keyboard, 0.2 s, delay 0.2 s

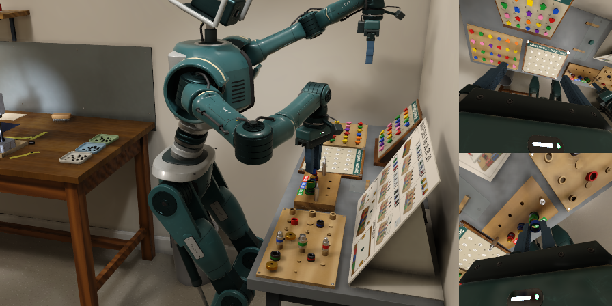R 228 553 1339, 0 100 -1, -70 -1 -72, 20. L 455 312 1693, 0 100 0, -26 0 -97, 110. Base. Camera 655, 0 36 93, 100 1 0

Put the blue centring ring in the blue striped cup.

R> d4 f11 w14 x7
